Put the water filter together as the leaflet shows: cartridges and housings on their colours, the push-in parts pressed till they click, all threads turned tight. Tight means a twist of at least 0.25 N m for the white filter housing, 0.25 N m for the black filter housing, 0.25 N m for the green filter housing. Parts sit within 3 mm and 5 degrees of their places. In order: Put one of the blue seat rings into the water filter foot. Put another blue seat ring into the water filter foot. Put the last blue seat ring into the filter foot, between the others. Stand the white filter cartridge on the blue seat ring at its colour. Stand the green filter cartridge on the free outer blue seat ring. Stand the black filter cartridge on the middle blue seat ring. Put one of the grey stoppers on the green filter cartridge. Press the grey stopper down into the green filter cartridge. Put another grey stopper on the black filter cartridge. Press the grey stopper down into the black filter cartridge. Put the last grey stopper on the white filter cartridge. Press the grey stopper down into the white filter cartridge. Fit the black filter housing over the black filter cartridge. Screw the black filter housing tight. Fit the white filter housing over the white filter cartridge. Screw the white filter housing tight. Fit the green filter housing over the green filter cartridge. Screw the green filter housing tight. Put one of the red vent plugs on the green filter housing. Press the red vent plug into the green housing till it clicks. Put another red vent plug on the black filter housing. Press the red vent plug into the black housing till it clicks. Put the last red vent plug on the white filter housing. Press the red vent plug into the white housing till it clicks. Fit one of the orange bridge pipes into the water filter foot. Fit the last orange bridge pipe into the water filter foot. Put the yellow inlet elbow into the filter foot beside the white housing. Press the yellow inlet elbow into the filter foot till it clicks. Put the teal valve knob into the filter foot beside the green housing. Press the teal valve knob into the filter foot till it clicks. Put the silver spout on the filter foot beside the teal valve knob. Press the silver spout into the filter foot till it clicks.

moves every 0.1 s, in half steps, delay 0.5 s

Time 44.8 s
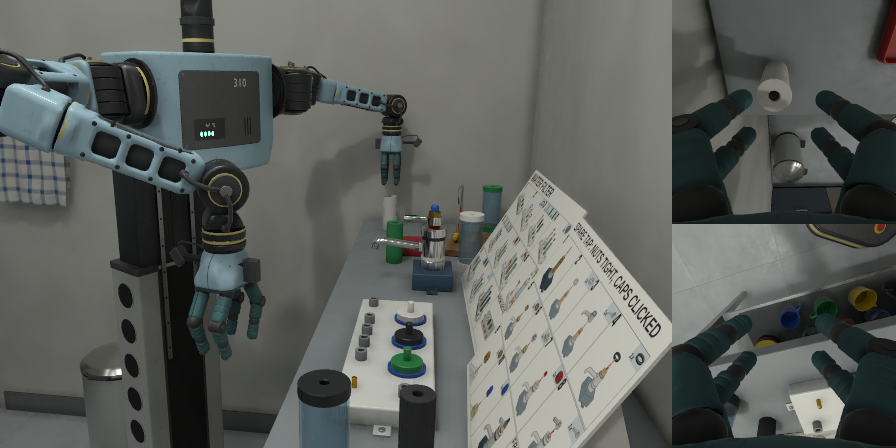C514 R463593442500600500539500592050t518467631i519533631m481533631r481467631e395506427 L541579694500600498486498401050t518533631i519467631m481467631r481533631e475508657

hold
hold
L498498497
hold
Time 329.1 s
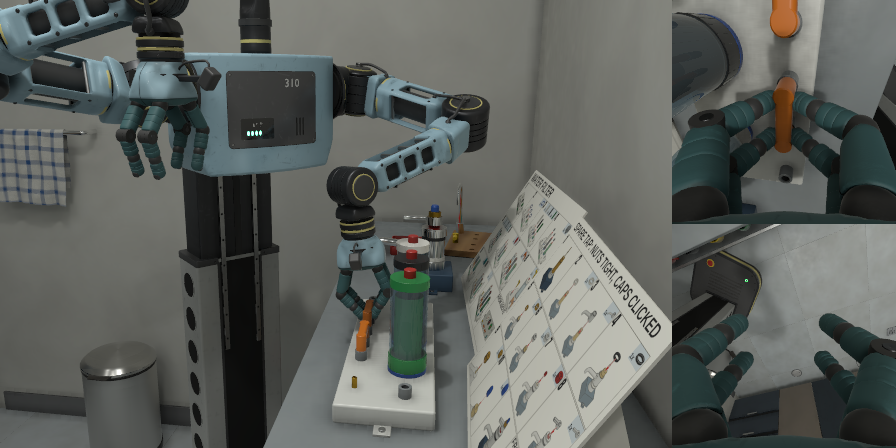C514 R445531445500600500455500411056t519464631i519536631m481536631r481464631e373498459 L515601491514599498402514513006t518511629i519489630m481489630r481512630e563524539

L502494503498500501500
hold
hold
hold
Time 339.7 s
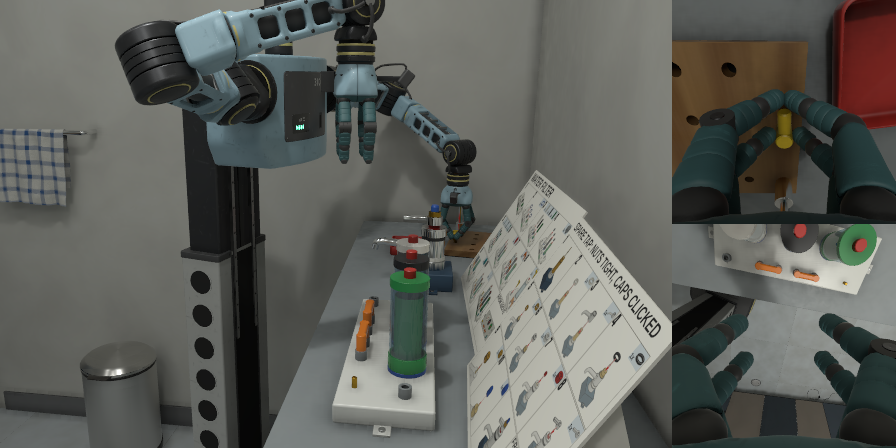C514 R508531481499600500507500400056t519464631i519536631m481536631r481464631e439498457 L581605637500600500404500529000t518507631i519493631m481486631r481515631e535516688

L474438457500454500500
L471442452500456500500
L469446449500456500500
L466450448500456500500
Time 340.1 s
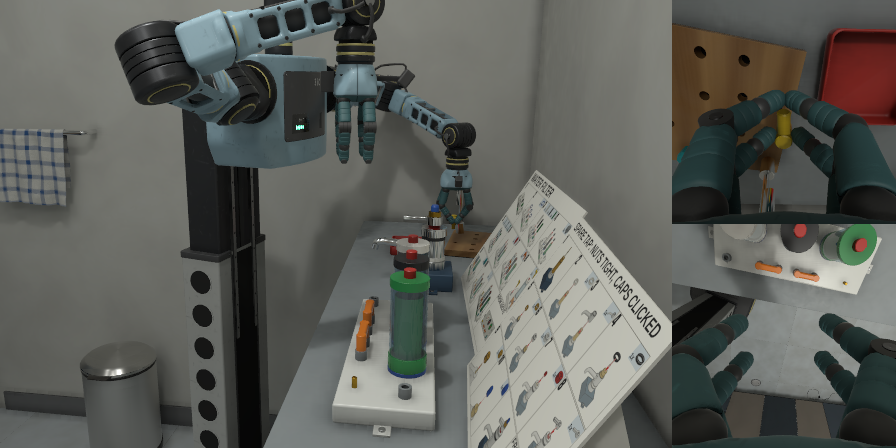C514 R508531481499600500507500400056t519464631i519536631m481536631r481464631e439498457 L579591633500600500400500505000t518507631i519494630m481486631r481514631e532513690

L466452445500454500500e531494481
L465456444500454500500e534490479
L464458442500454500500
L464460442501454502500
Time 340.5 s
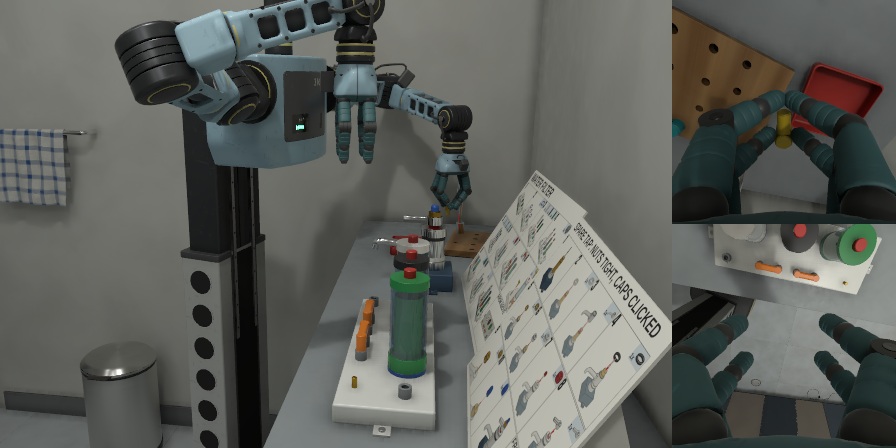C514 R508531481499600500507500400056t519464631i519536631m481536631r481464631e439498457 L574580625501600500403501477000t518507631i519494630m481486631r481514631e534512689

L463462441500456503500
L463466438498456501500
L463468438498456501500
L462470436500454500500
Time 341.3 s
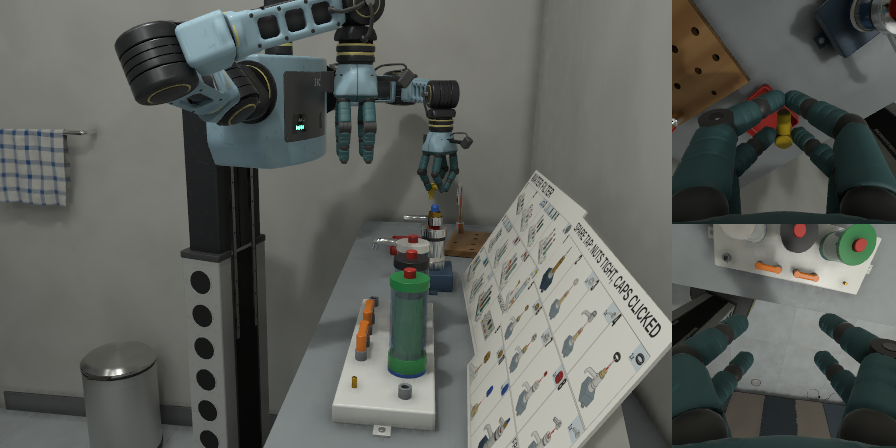C514 R508531481499600500507500400056t519464631i519536631m481536631r481464631e439498457 L561566604500600500430501429000t518507631i519494630m481486631r481514631e547510679

L461482434497454500500
L461484434500454500500
L462486432500456500500e531486419
L462488432500456500500e527486420
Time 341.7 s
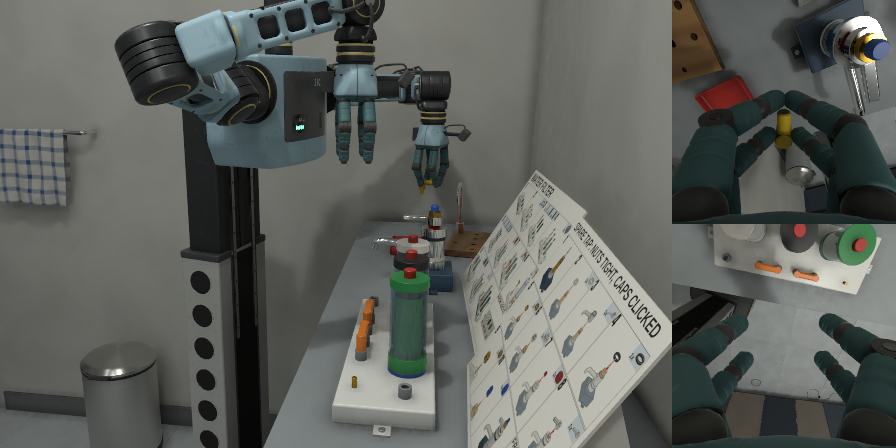C514 R508531481499600500507500400056t519464631i519536631m481536631r481464631e439498457 L555561593500600501449501414000t518507631i519494630m481486631r481514631e553509671

L462490432498454501500e520488417
L462494432498454501500e516490418
L462496432497454500500
L462500432499456498500
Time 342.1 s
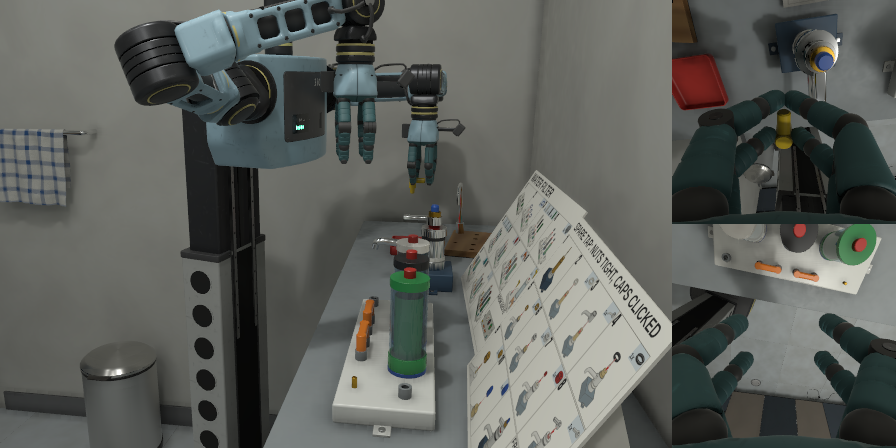C514 R508531481499600500507500400056t519464631i519536631m481536631r481464631e439498457 L548558580500600501479501402000t518507631i519494630m481486631r481514631e561507654

L464502432499456498500
L464506432498454501500
L464510432498454501500
L464516432497454500500
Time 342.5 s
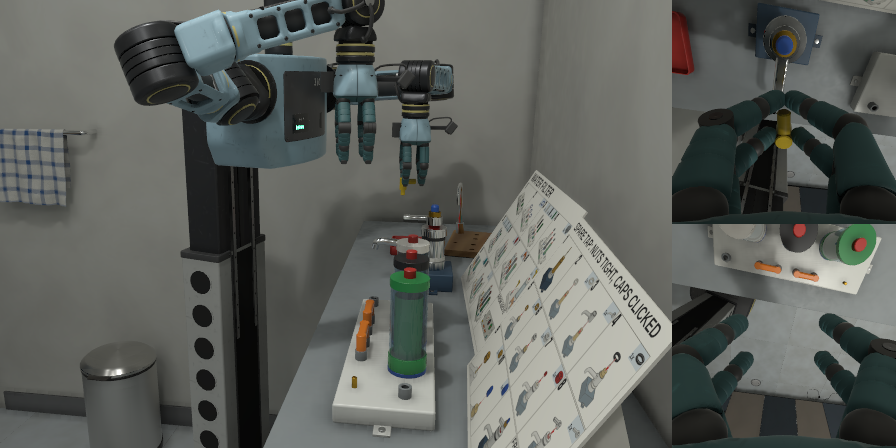C514 R508531481499600500507500400056t519464631i519536631m481536631r481464631e439498457 L541557567500600501507501400000t518507631i519494630m481486631r481514631e564505639

L465520434497456500500
L467524435497456500500
L468528437497456500500
L471532438499454498500
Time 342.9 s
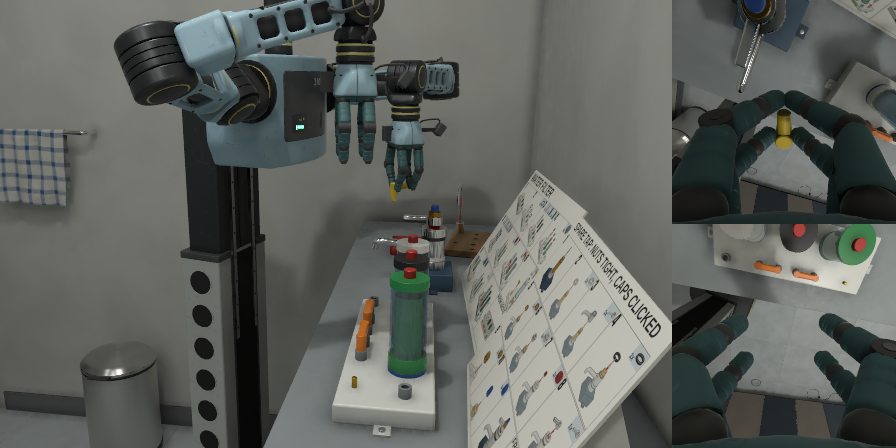C514 R508531481499600500507500400056t519464631i519536631m481536631r481464631e439498457 L534558554499600501535501406000t518507631i519494630m481486631r481514631e564505624

L473538441499454498500
L474544445498454501500
L476552449497456500500
L479556453497456500500
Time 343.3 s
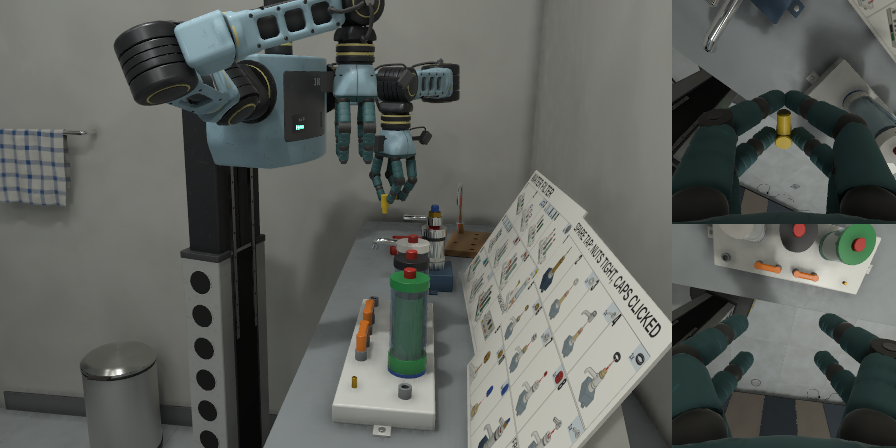C514 R508531481499600500507500400056t519464631i519536631m481536631r481464631e439498457 L528562542499600501560501420000t518507631i519494630m481486631r481514631e561506611

L483562458497456500500
L485566464497454500500
L488572472497454500500
L491572480499456498500
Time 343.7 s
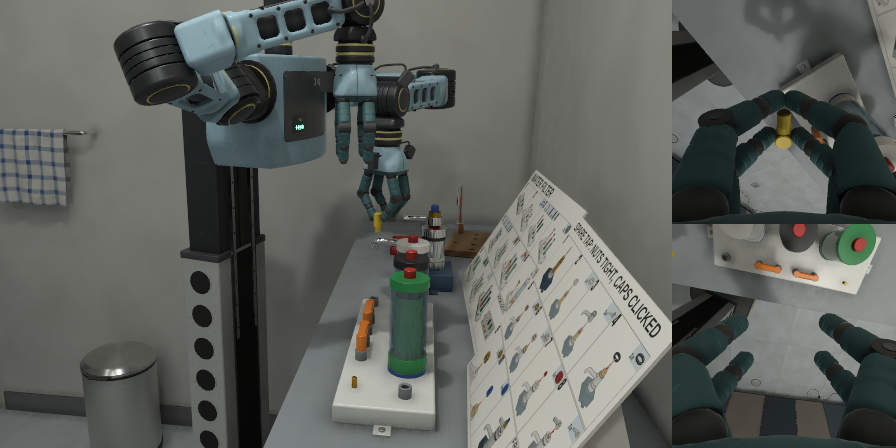C514 R508531481499600500507500400056t519464631i519536631m481536631r481464631e439498457 L524568532499600501578501437000t518507631i519494630m481486631r481514631e557509602

L495568489499460498500
L497560495497468500500
L497538500497480500500
L500518503
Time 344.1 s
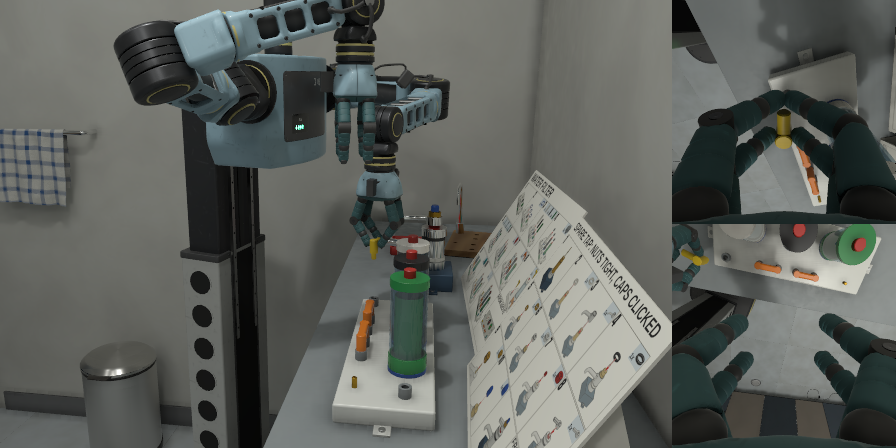C514 R508531481499600500507500400056t519464631i519536631m481536631r481464631e439498457 L521580524499600501592501461000t518507631i519494630m481486631r481514631e553514594

hold
L500500503500500500500
hold
hold
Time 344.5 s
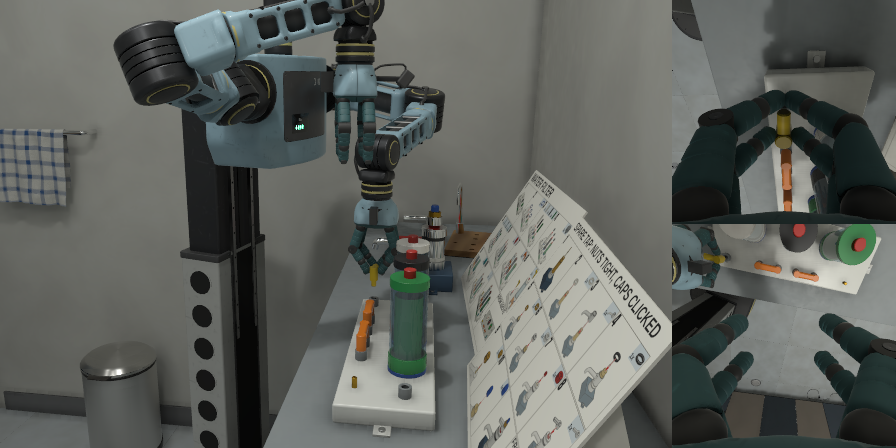C514 R508531481499600500507500400056t519464631i519536631m481536631r481464631e439498457 L520593521500600500599500485000t518507631i519494630m481486631r481514631e549521590

L500498503
hold
L501498504
hold
L499498506
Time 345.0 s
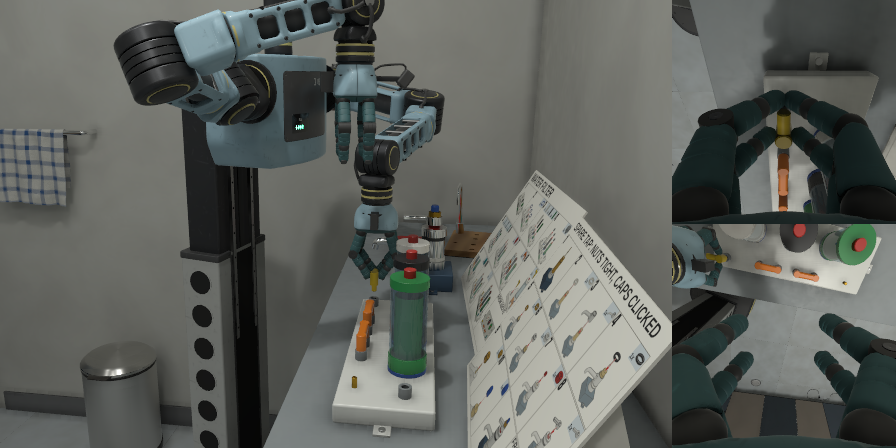C514 R508531481499600500507500400056t519464631i519536631m481536631r481464631e439498457 L520593521500600500599500486000t518507631i519494630m481486631r481514631e549522590

hold
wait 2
L498510504506500501500
L499518506510500500500
L499524506
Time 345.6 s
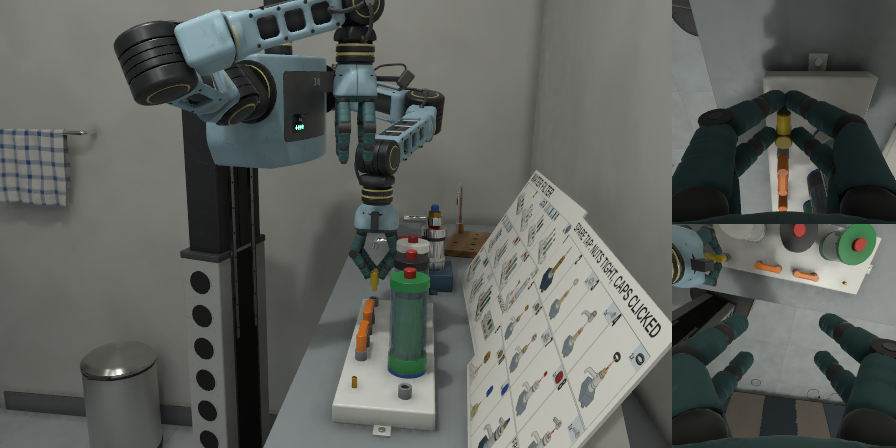C514 R508531481499600500507500400056t519464631i519536631m481536631r481464631e439498457 L520593521500600500599500486000t518507631i519494630m481486631r481514631e549522591

L499524506504500499500
L498524504
L500520503
L500514503
hold
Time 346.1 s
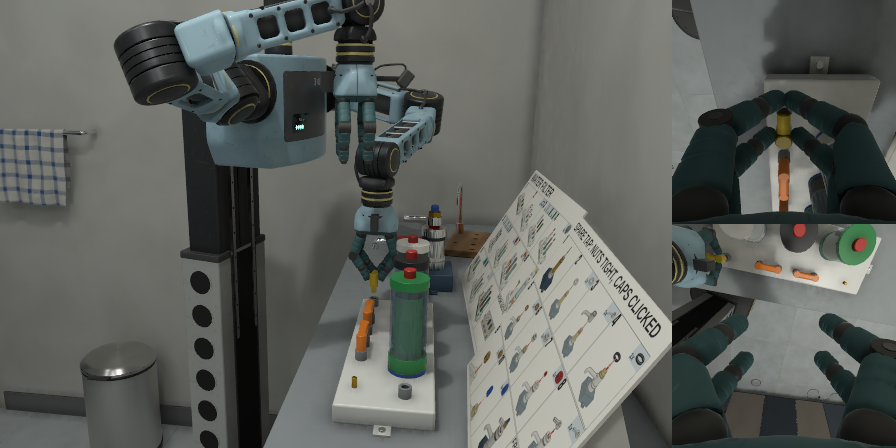C514 R508531481499600500507500400056t519464631i519536631m481536631r481464631e439498457 L520595522499600503599501486000t518507631i519494630m481486631r481514631e548522590

hold
hold
hold
Lt500500499i500501499m500503499r500497499
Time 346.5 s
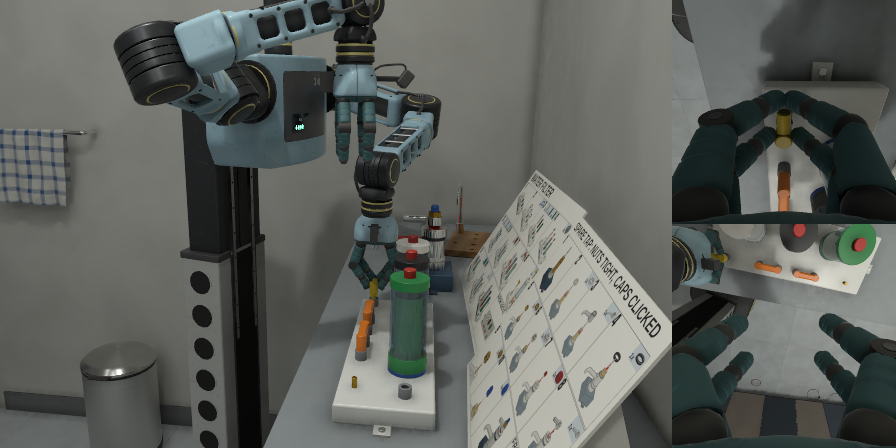C514 R508531481499600500507500400056t519464631i519536631m481536631r481464631e439498457 L520599522500600505599501486000t518507631i519494630m481486631r481514631e547525589

Lt500506500i500494500m500499499r500501499
Lt500512501i500487501m500494500r500506500
Lt500513501i500485501m500493500r500508500
Lm500493500
L500494503m500496500
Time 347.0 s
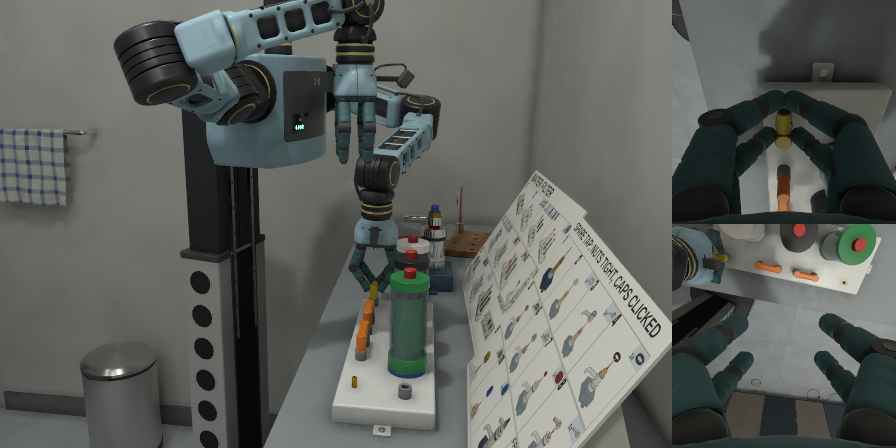C514 R508531481499600500507500400056t519464631i519536631m481536631r481464631e439498457 L520600522500600505599501486000t518507631i519494630m481486631r481514631e547525589

L500474503
L495456503
L478460503
L459478504
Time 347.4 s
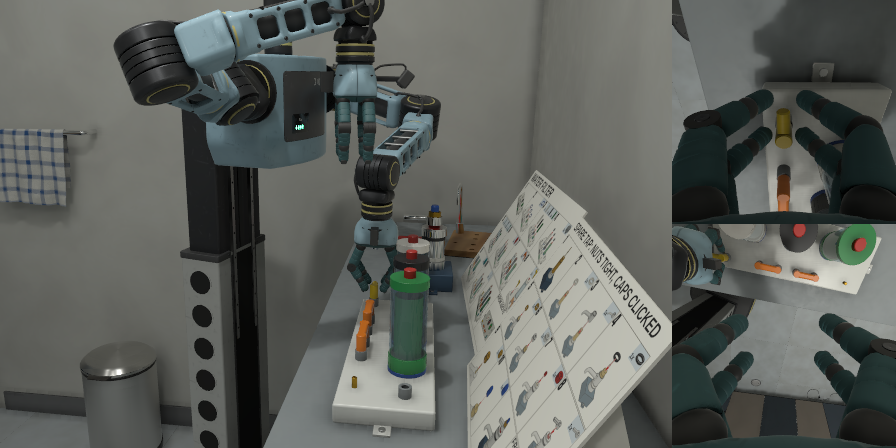C514 R508531481499600500507500400056t519464631i519536631m481536631r481464631e439498457 L520600522500600505599501486021t518519631i519482631m481481631r481520631e547525589

L462496502
L478506503
L494514502
L500522503
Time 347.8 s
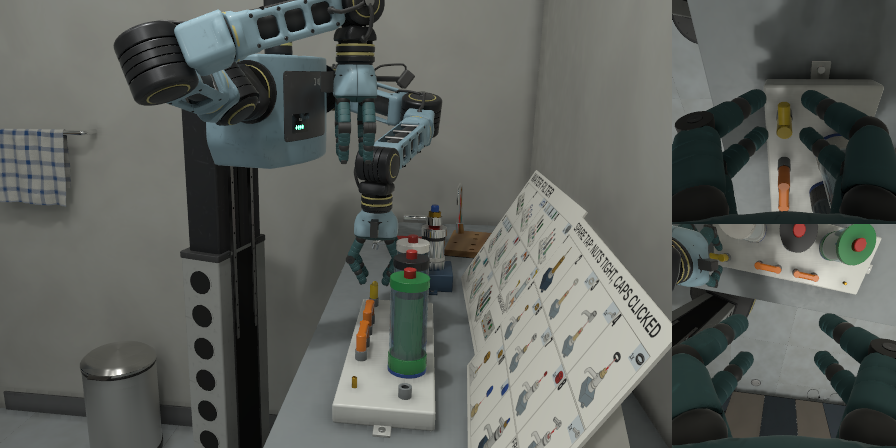C514 R508531481499600500507500400056t519464631i519536631m481536631r481464631e439498457 L519594522500600505599501486027t518522631i519478631m481478631r481522631e547522589

L500528503
L498530504
L498532504r500501502
Lr500502503
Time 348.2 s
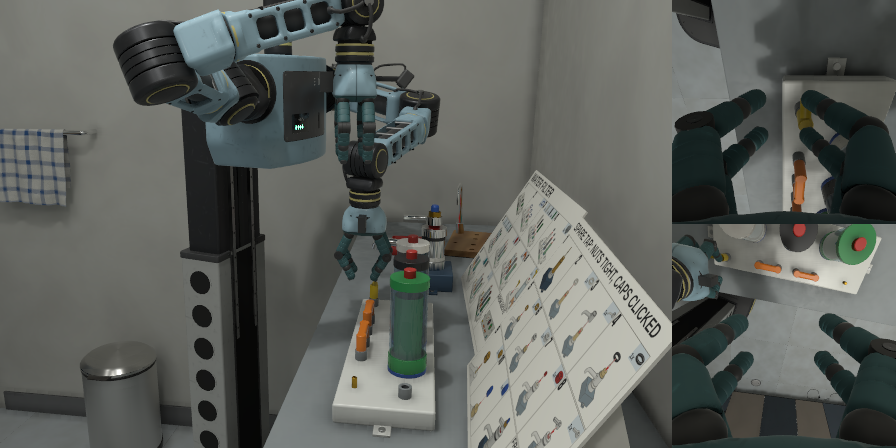C514 R508531481500600500507500400056t519464631i519536631m481536631r481464631e439498457 L514595522500600505599501486027t518522631i519478631m481478631r481522631e546523587

L498516504r500502505
L497502502
L497486502r500503506
L498474504r500504505
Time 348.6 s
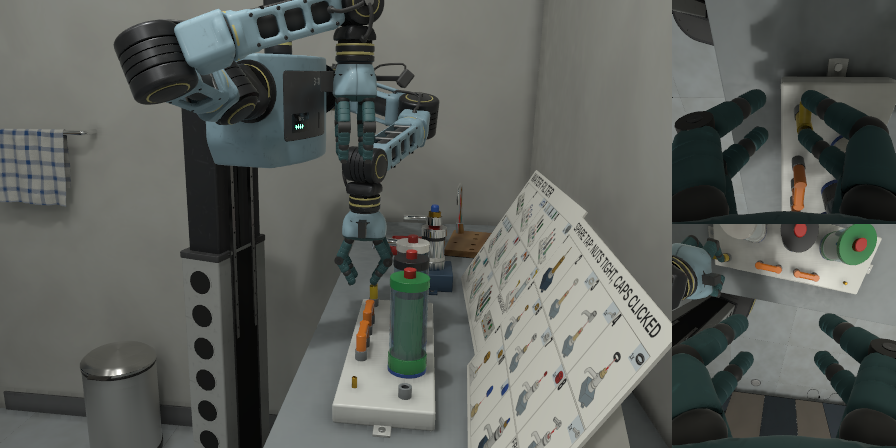C514 R508530481500600500507500400056t519464631i519536631m481536631r481464631e439498457 L514597522501600503599500486027t518522631i519478631m481478631r481521628e546524587

L498474504
Lr500500499
hold
hold
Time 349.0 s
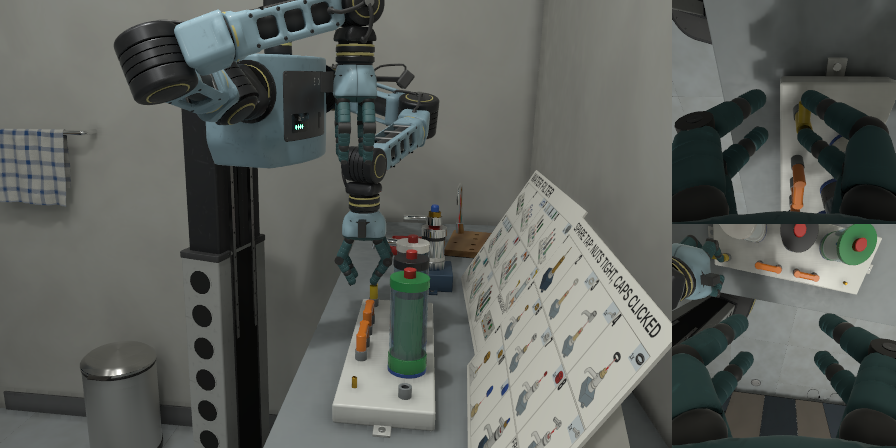C514 R508531481499600500507500400056t519464631i519536631m481536631r481464631e439498457 L514597522501600503599499486027t518522631i519478631m481478631r481520630e546523588

Lr500499499
L500494503t500506500i500495500m500495500r500505499
L501472504
L505444511
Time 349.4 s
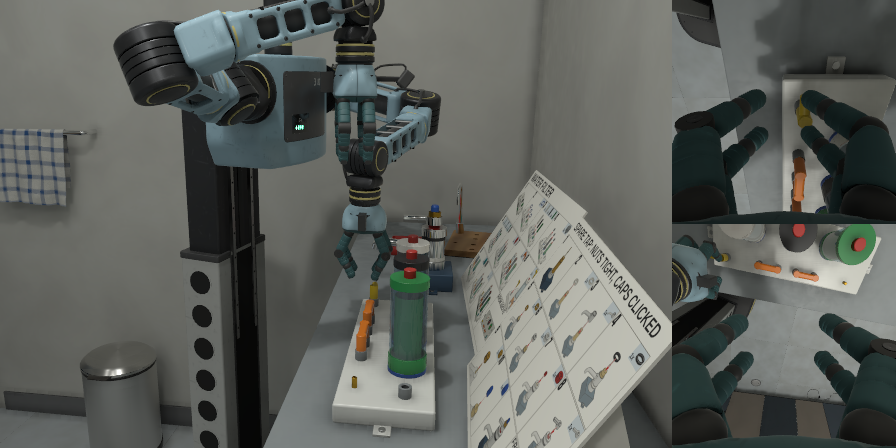C514 R508531481499600500507500400056t519464631i519536631m481536631r481464631e439498457 L514593522500600505599501486027t518522631i519478631m481478631r481523632e546522588

L517416524500504500500r500502500
L529400541500510500500
L544398559500514500500
L555406574500514500500
L567420588500514500500
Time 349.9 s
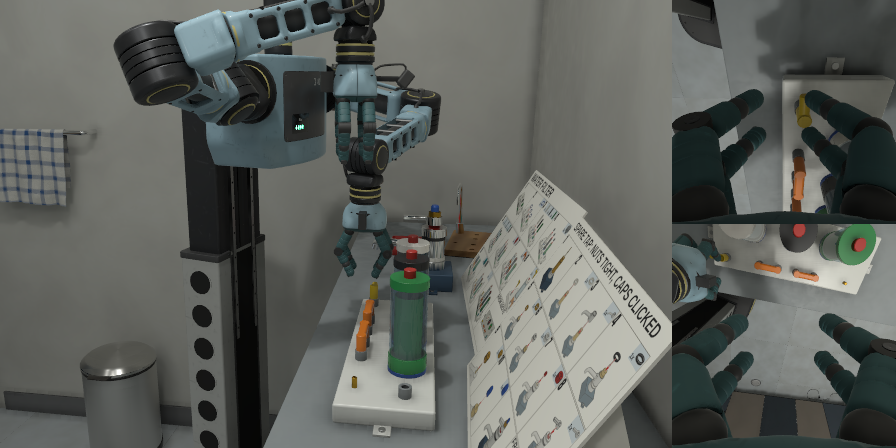C514 R508531481499600500507500400056t519464631i519536631m481536631r481464631e439498457 L514590523500600505599501486036t518527631i519474631m481474631r481526631e548520588

L573434596500514500500
L576448601501516502500
L579460605501516502500
L579472608501514502500
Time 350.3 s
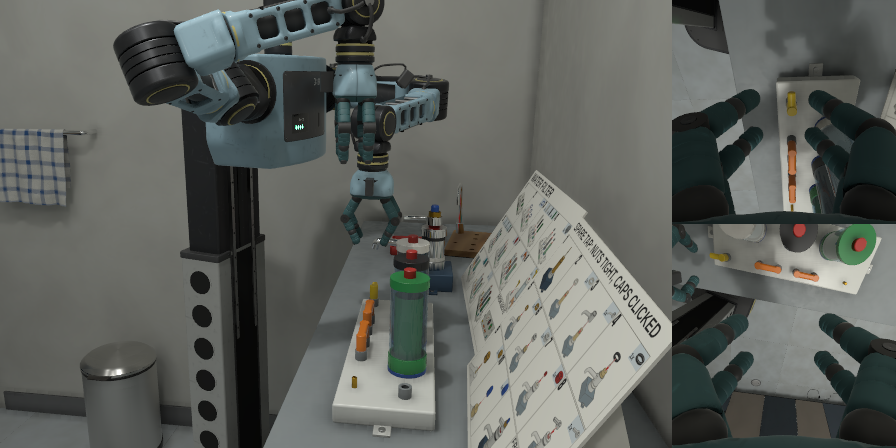C514 R508531481499600500507500400056t519464631i519536631m481536631r481464631e439498457 L519575528500600504598501481038t518527631i519473631m481473631r481527631e553513595

L580480610502514499500
L581488612502514499500
L581494612502514499500
L581500612500514500500
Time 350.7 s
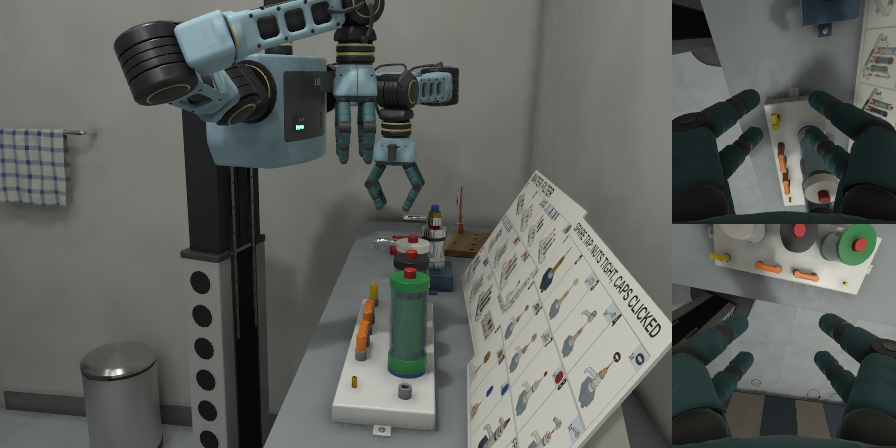C514 R508531481500600500507500400056t519464631i519536631m481536631r481464631e439498457 L532563544500600503596501473038t518527631i519473631m481473631r481527631e562507613

L581504612500514500500
L581510612501516502500
L581514612503516500500
L581518612502514499500
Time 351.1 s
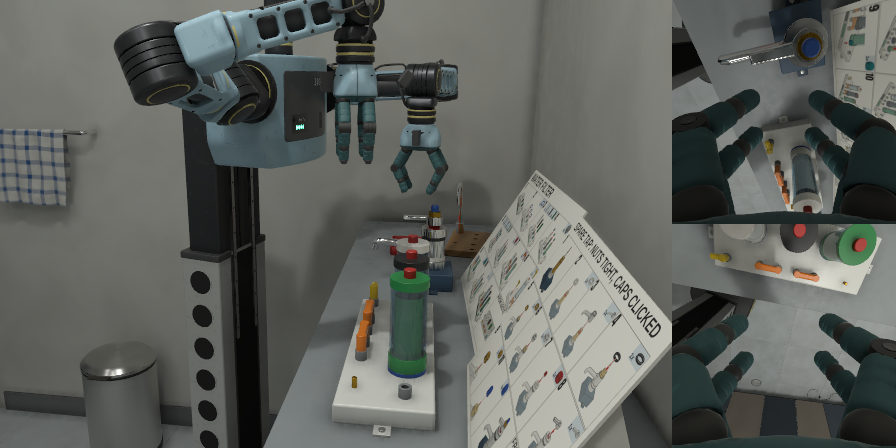C514 R508531481500600500507500400056t519464631i519536631m481536631r481464631e439498457 L549558565500600502593501463038t518527631i519473631m481473631r481527631e564506642

L580522613502514499500
L579526611502514499500
L579530611500514500500
L579534608499514498500
